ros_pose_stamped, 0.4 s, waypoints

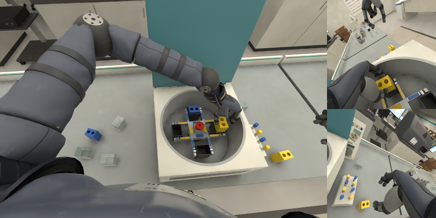R 378 -422 276, -1 0 -100, 99 -16 -1, 50, tips 15 14 124, 24 79 125, 6 79 125, -10 40 66, -21 39 60. L 405 -163 178, -17 -5 -98, -30 95 0, 27, tips 15 -25 124, 24 -66 125, 6 -67 125, -10 -42 56, -22 -42 51. Base. Camera 117 14 665, 51 11 -85, 21 -98 0
right_pose: {position: {x: 0.3776, y: -0.4224, z: 0.2763}, orientation: {x: -0.760, y: -0.649, z: 0.002, w: 0.002}}
right_gripper: {position: 0.0502}
right_thumb: {thumb_x: 0.0150, thumb_y: 0.0141, thumb_z: 0.1243}
right_index: {index_x: 0.0240, index_y: 0.0793, index_z: 0.1254}
right_middle: {middle_x: 0.0065, middle_y: 0.0793, middle_z: 0.1249}
right_ring: {ring_x: -0.0099, ring_y: 0.0403, ring_z: 0.0662}
right_little: {little_x: -0.0210, little_y: 0.0388, little_z: 0.0598}
left_pose: {position: {x: 0.4051, y: -0.1628, z: 0.1779}, orientation: {x: 0.151, y: -0.985, z: 0.013, w: 0.086}}
left_gripper: {position: 0.0272}
left_thumb: {thumb_x: 0.0147, thumb_y: -0.0245, thumb_z: 0.1242}
left_index: {index_x: 0.0235, index_y: -0.0665, index_z: 0.1253}
left_middle: {middle_x: 0.0063, middle_y: -0.0669, middle_z: 0.1251}
left_ring: {ring_x: -0.0101, ring_y: -0.0420, ring_z: 0.0561}
left_little: {little_x: -0.0220, little_y: -0.0419, little_z: 0.0509}
base: {forward: 0.0000, left: 0.0000, turn_left: 0.000}

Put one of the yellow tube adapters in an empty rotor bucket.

right_pose: {position: {x: 0.3775, y: -0.4224, z: 0.2763}, orientation: {x: -0.760, y: -0.649, z: 0.002, w: 0.002}}
right_gripper: {position: 0.0504}
right_thumb: {thumb_x: 0.0151, thumb_y: 0.0140, thumb_z: 0.1243}
right_index: {index_x: 0.0240, index_y: 0.0798, index_z: 0.1254}
right_middle: {middle_x: 0.0065, middle_y: 0.0788, middle_z: 0.1249}
right_ring: {ring_x: -0.0099, ring_y: 0.0404, ring_z: 0.0662}
right_little: {little_x: -0.0208, little_y: 0.0387, little_z: 0.0598}
left_pose: {position: {x: 0.4052, y: -0.1624, z: 0.1681}, orientation: {x: 0.151, y: -0.985, z: 0.013, w: 0.086}}
left_gripper: {position: 0.0127}
left_thumb: {thumb_x: 0.0176, thumb_y: -0.0505, thumb_z: 0.1162}
left_index: {index_x: 0.0218, index_y: -0.0530, index_z: 0.1213}
left_middle: {middle_x: 0.0054, middle_y: -0.0554, middle_z: 0.1201}
left_ring: {ring_x: -0.0106, ring_y: -0.0415, ring_z: 0.0568}
left_little: {little_x: -0.0217, little_y: -0.0419, little_z: 0.0507}
